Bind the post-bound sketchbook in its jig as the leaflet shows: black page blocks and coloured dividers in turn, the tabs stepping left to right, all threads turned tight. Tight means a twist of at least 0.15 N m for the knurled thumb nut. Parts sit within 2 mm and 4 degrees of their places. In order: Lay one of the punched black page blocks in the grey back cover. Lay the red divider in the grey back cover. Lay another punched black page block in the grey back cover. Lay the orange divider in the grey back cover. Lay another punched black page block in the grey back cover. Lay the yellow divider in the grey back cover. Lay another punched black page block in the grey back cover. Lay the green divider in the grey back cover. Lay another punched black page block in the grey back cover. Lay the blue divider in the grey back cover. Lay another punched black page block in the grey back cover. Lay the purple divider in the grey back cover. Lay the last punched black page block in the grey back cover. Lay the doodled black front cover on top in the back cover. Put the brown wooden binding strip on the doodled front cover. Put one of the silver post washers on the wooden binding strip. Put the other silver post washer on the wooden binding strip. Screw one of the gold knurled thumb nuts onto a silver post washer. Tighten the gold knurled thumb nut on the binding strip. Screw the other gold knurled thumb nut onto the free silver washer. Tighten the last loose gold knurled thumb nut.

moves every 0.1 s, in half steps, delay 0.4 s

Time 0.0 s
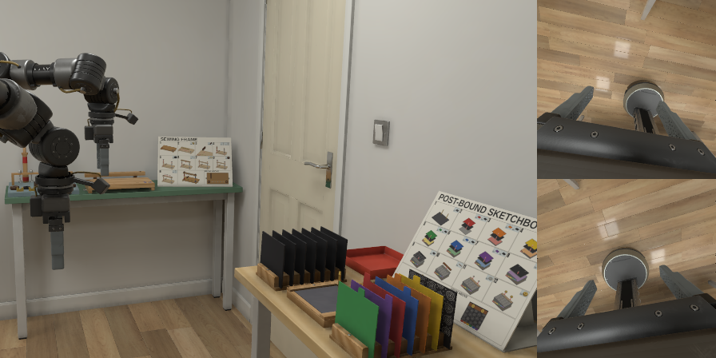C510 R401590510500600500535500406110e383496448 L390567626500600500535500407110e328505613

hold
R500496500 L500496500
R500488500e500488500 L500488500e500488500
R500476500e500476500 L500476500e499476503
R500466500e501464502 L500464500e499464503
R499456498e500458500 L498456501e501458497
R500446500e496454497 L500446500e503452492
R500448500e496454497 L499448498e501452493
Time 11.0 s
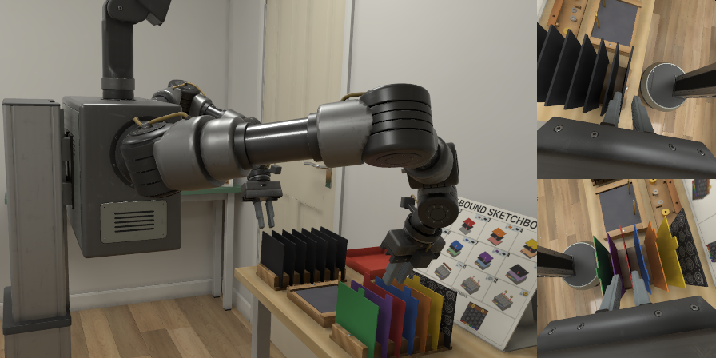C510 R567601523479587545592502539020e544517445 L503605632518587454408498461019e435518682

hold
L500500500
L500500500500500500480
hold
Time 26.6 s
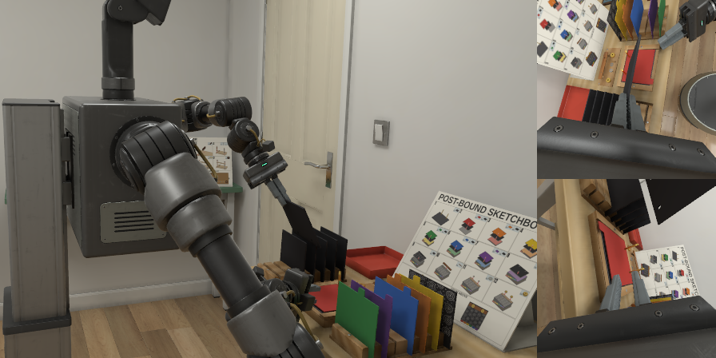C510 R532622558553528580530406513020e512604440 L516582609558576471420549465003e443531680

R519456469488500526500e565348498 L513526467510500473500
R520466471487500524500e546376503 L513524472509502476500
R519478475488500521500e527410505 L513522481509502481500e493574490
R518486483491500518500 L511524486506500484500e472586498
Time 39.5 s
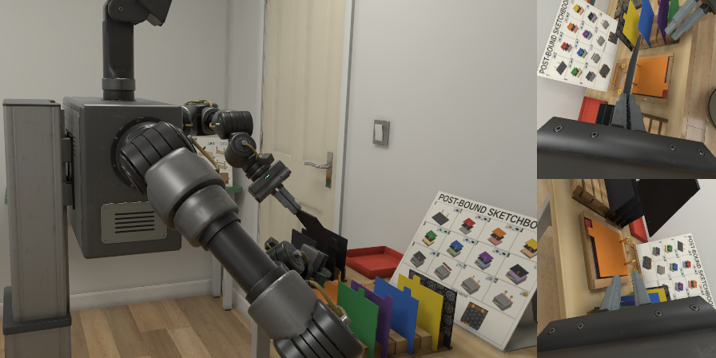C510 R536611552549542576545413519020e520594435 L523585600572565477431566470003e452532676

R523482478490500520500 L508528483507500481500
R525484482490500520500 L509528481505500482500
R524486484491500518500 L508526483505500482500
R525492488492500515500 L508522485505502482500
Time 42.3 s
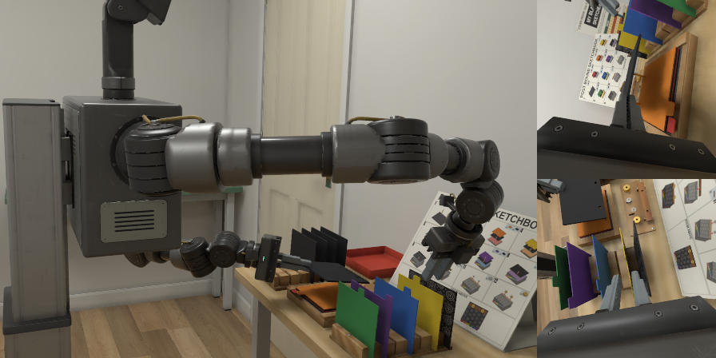C510 R590602533479587545592502540020e551528469 L531615585598514488486599494003e416620635

R500532500 L500504500499500498500
R500546500 L498508501501500497500
R499550498 L497514499501502497500
R497538499 L499522498
R498520501502502499480 L500530500
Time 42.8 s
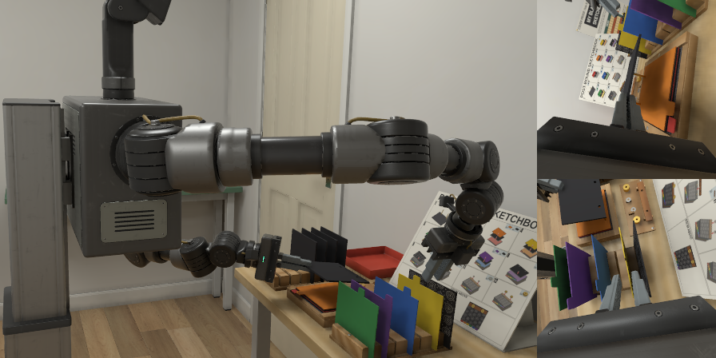C510 R590603533479587545592502540020e551529469 L531615585598514488486599494003e416620635

L498538501498498501500
L498544501499500503500
L500534500499500503500
L501518502
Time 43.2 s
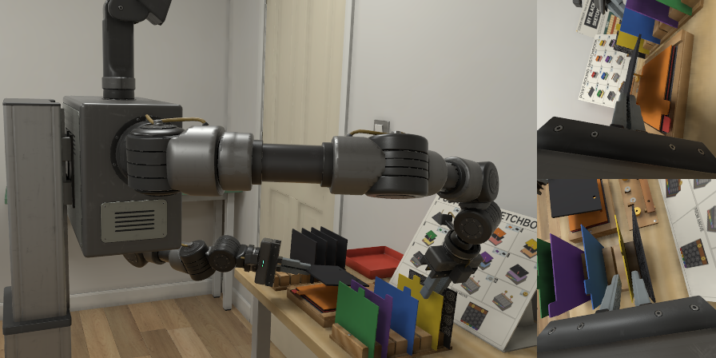C510 R590612533478587545592502540020e551535470 L531618585598512487487599494003e414620635

L500506500
hold
hold
R500482500 L500498500500500500510
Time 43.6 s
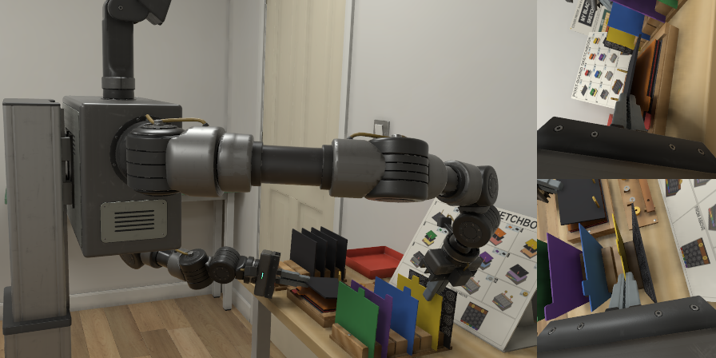C510 R590613533479586546592502539001e551536469 L531627585598513487486599494003e413621633

R500462500 L500498500500500500507
R500434500
R500412500
R500398500
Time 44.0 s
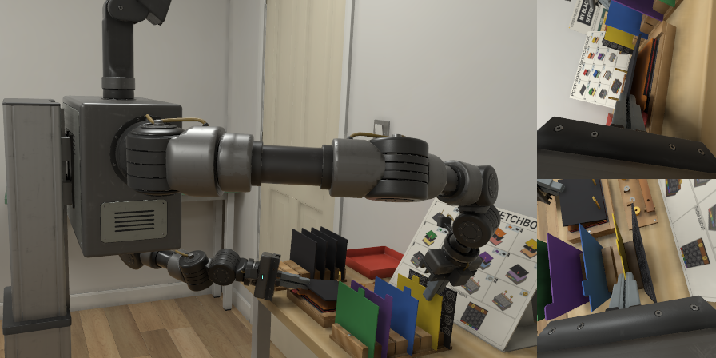C510 R590613533479586546592502539001e551536469 L531627585598514487486599494003e413621633

R497396504499500498500
R487410510501500493500
R475432518505498487500 L497500499
R459462526509498478500e487492431 L490500498
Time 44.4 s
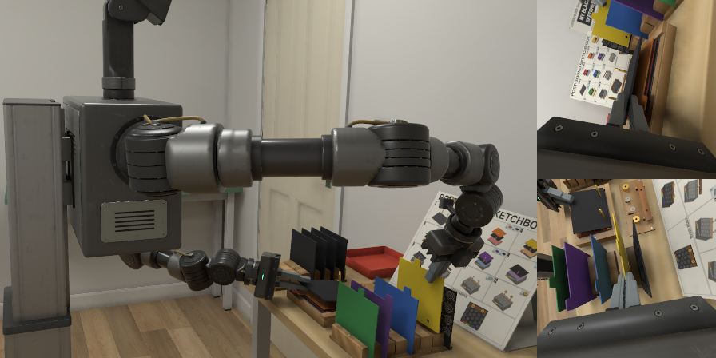C510 R590603533479586546592501539001e551528468 L531627585598514487485599494010e413621633

R446484536513500472500e487514420 L479500497500500500510
R436496543516500468500 L464496499
R435502546517500466500 L454492502498500505500
R434508548516500464500 L457480511495500513500e476490529
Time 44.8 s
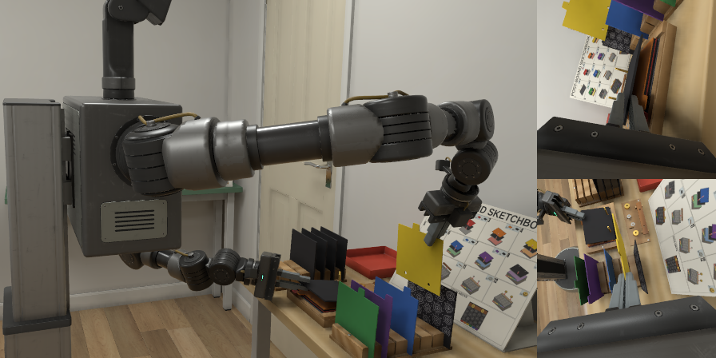C510 R587582535484587547592496539001e549519463 L531627585598514487486599494010e413621633

R434512548516500464500 L464466521491500519500e490480544
R436514548517498466500 L478454533488500526500
R440514546515498466500 L485448538486500531500
R447514543514500469500 L489446538487502533500
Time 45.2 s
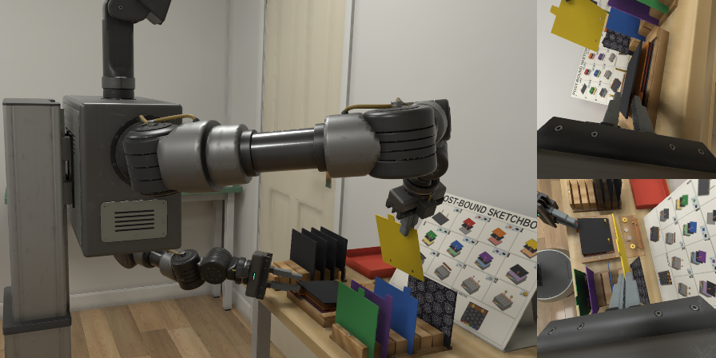C510 R576580543503583555588471538001e547523449 L524627585598515487484598493020e407621634

R455514536511500473500 L490452531489502527500
R462516531510498475500 L491458528490500525500
R464518528511498477500e507534519 L492462526490500525500
R468522522510500480500 L491462528491500524500
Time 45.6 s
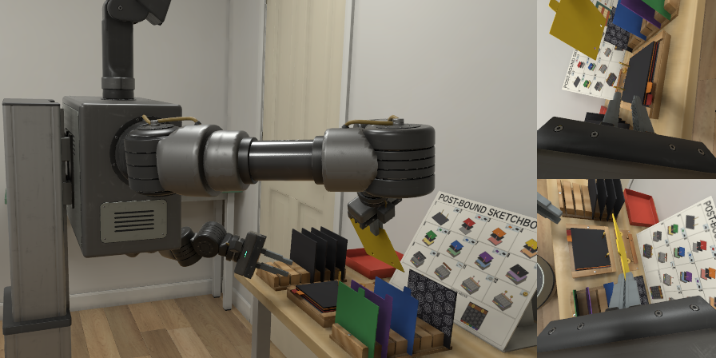C510 R564583552521574563579448534001e547529447 L519619590595528486470594486020e408614646

R472524520510500480500 L492466530491500524500
R472530520509500478500 L494472534491500524500
R471534518511500477500 L495476537490500527500
R472538515511498477500 L497480537491502528500
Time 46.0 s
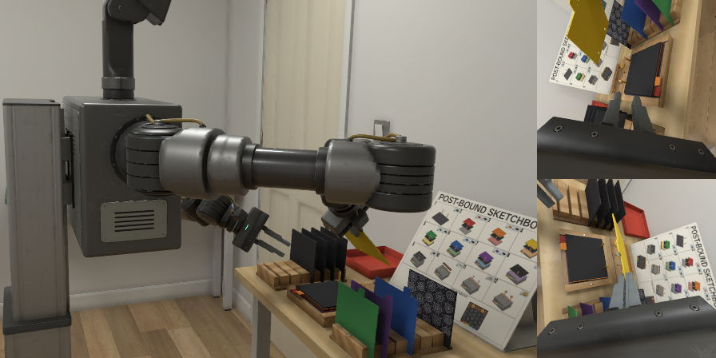C510 R553586560536561570565429528001e548536451 L516608596587546482451584478020e422592668

R475538512511498477500 L502486537491500528500
R478536510509500478500 L507494534491500524500
R485534509509502478500 L509500533492500521500
R485536511509502478500 L511502537492500521500
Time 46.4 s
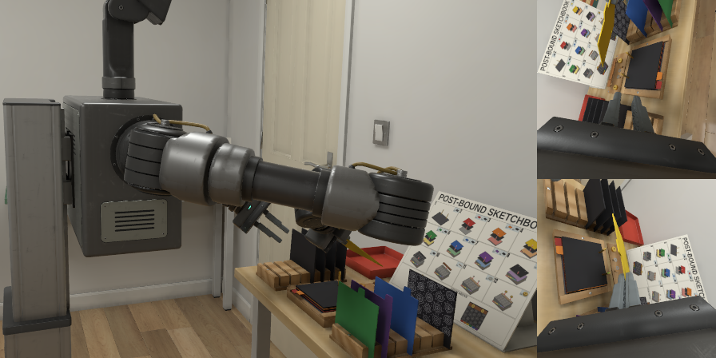C510 R547592564545550574553418523001e548551453 L515601603579557479439574472020e435562680

R485544511512502474500 L516502548489500527500
R485550511515500471500 L520504557487500533500
R487550506513502472500 L523506562486500535500
R493538503510502475500e448548507 L523506562487502537500
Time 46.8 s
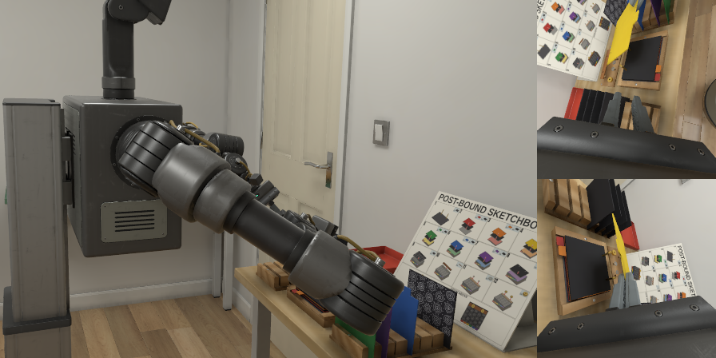C510 R542600566550540577542411519001e535583450 L515599609569568475428562469020e436549682

R495528503509502482500e471526505 L521506563485502538500
R498518501506500489500e483514501 L521504563484500536500
R498512501504500494500 L521504559485498534500
L518504553488500532500
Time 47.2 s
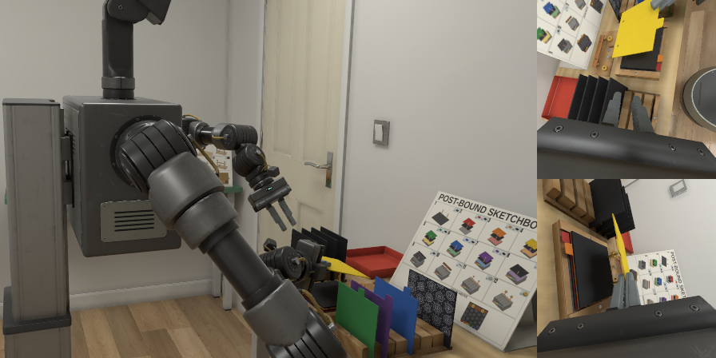C510 R539611569556523579524403511001e516605451 L519600622552579468416540463020e436543683

L514502540491500524500
L510502526494500516500
L505502515
hold
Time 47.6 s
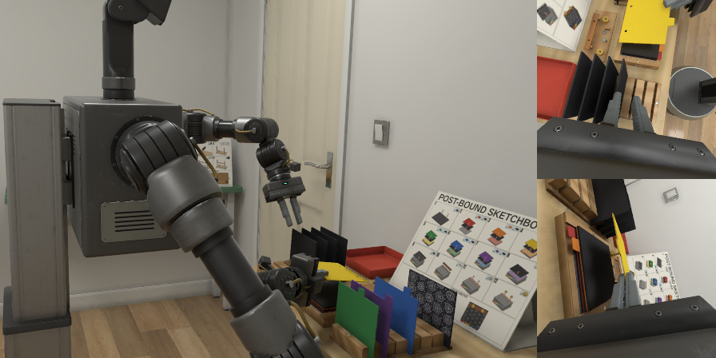C510 R538615569558514580515401507001e511609452 L524602635530586458409512461020e444539680

L498498501501500502500
hold
hold
hold
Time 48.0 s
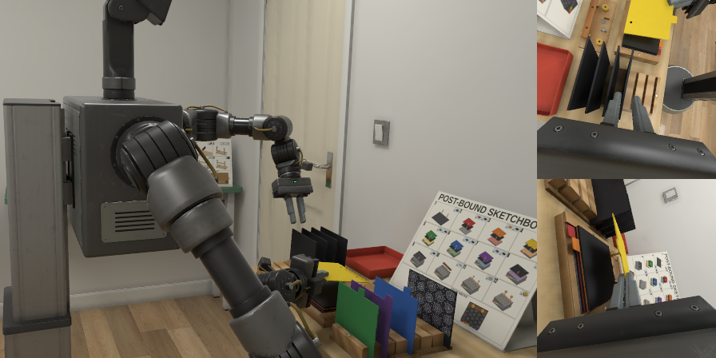C510 R538615569559514580515401506001e511610452 L526602641519586453408499461020e452536676

hold
R499502498 L500516500
R499506498501500497500 L501532497
R499510498 L501548497
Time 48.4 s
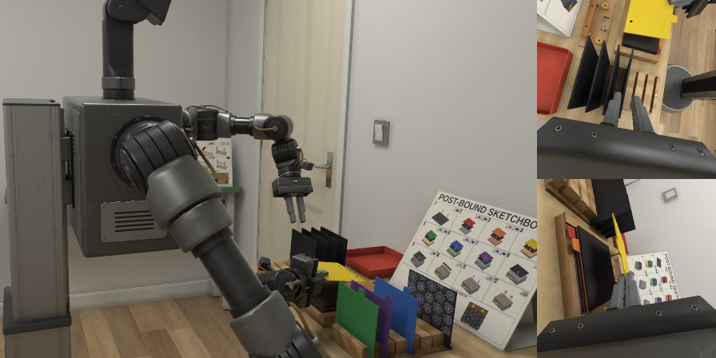C510 R538615569559513580515401506001e511610452 L526602641518587453408498461020e452536676

R499514498 L499552498499498498500
R499522498 L500538500
R498530501 L498518501502500499480
R498538501 L500506500
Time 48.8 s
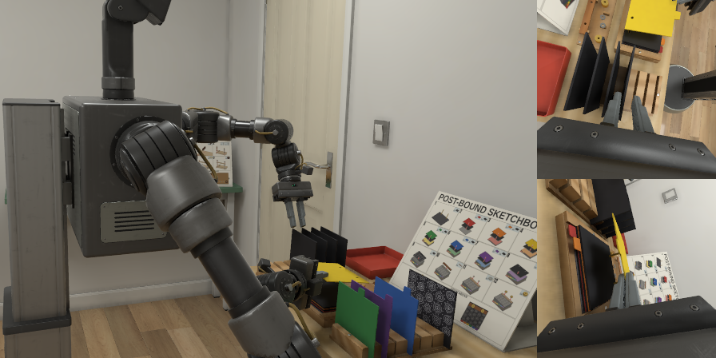C510 R538616569559513580514401506001e511610452 L526606641518587453408498461020e452538675

R501540497499500503500 L500502500500500500500
R501530497
R500516500
hold
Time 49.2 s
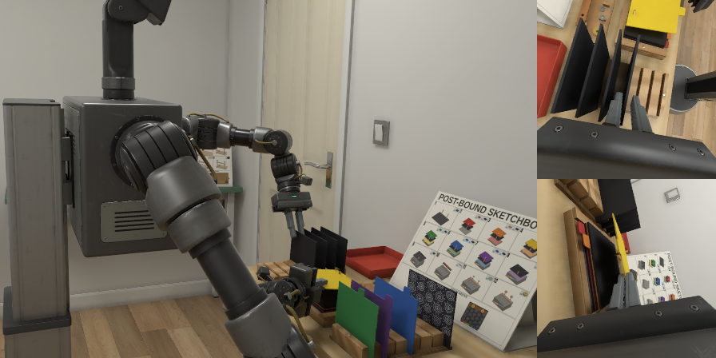C510 R538621569559512580513401506001e509611451 L526613641519587454408499460009e452542675

hold
hold
R500498500500500500510 L500484500
R500500500500500500508 L500462500
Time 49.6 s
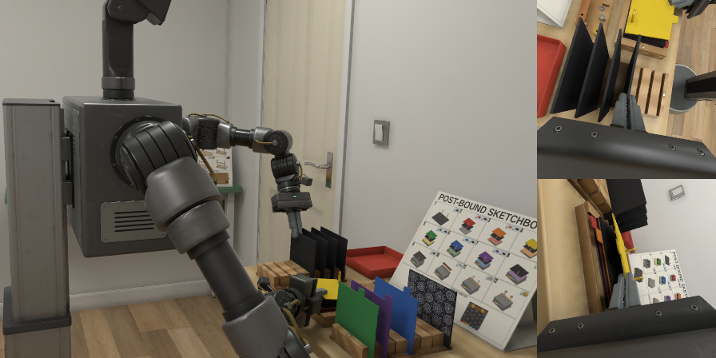C510 R538627569558514580515401506001e508612451 L526613641519587453408498460003e452542675

L502434499
L502412499e497446504
L501398497e494426505
R500498500 L500396496501500497500e491418500
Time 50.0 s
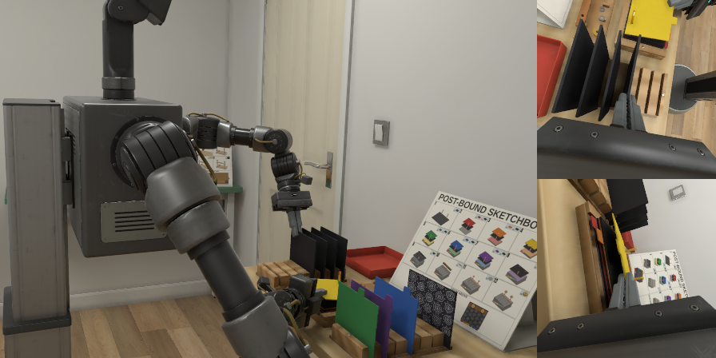C510 R538627569558514580515401506007e507612452 L526611641518587453408498460003e452542675

L500408487504500494500e484434503
R499500498 L498430472506500489500e480458505
R492500493 L498460454508500479500e469488514
R484498485500500500512 L501484440511502471500
